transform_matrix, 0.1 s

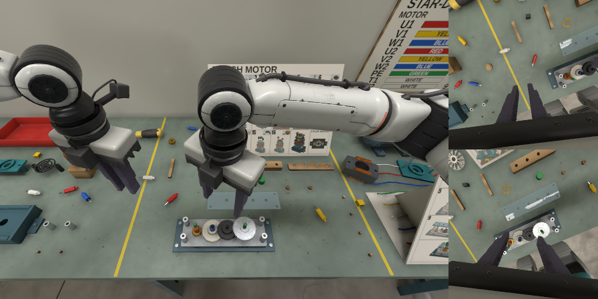R 348 3 139, 0 1 -100, -55 -84 -1, 68. L 380 219 151, 0 0 -100, -25 -97 0, 22. Base. Head 0 48. Camera 148 1 530, 67 0 -74, 0 -100 0
right matrix: 0.836 -0.549 0.000 0.348 -0.548 -0.836 0.009 0.003 -0.005 -0.007 -1.000 0.139; gripper: 0.068
left matrix: 0.967 -0.253 -0.004 0.380 -0.253 -0.967 0.000 0.219 -0.004 0.001 -1.000 0.151; gripper: 0.022
base: 0.000 0.000 0.000
head: 0.000 0.839

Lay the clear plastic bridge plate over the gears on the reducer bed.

right matrix: 0.568 -0.822 -0.041 0.387 -0.819 -0.569 0.075 -0.029 -0.085 -0.009 -0.996 0.139
left matrix: 0.967 -0.253 -0.004 0.380 -0.253 -0.967 0.001 0.219 -0.004 0.000 -1.000 0.151
